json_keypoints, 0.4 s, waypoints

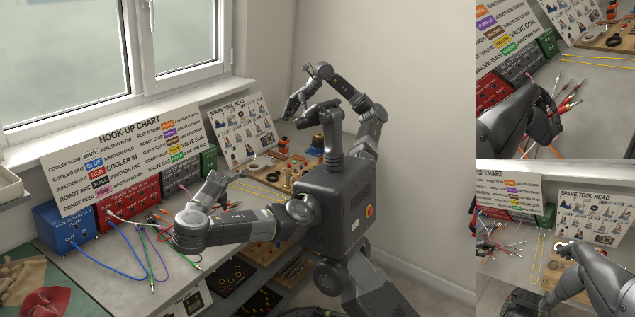R 396 -281 331, -27 55 -79, 94 -3 -34, 96, tips 15 -12 123, 21 106 124, 4 106 125, -13 107 122, -28 104 102. L 418 146 77, -12 -22 -97, -90 44 0, 0, tips 18 -37 106, 19 -53 108, 7 -45 62, -10 -43 56, -22 -42 51. Base. Camera -436 1108 974, 56 -68 -47, -77 -64 2
{"right": {"points": [428.9, -347.3, 425.7, 341.8, -279.4, 351.0, 450.7, -282.7, 311.2], "thumb": [15.0, -12.0, 123.1], "index": [21.1, 105.6, 124.2], "middle": [4.0, 106.3, 125.3], "ring": [-12.5, 106.7, 121.6], "little": [-28.1, 104.4, 102.2]}, "left": {"points": [432.2, 173.0, 193.1, 409.5, 150.4, 77.0, 427.4, 141.6, 76.9], "thumb": [17.8, -36.8, 106.2], "index": [18.9, -53.0, 108.2], "middle": [6.8, -45.0, 62.3], "ring": [-10.4, -43.1, 55.6], "little": [-21.8, -41.9, 50.8]}, "base": [0.0, 0.0, 0.000]}

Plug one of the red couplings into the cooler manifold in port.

{"right": {"thumb": [14.9, -12.0, 123.1]}, "left": {"points": [436.1, 251.9, 268.8, 421.2, 209.9, 156.9, 441.1, 207.6, 157.0], "thumb": [19.8, -50.8, 98.2], "index": [21.9, -39.3, 98.9], "middle": [6.8, -45.0, 62.2], "ring": [-10.6, -43.4, 55.4], "little": [-21.1, -40.9, 51.7]}, "base": [0.0, 0.5, 0.000]}
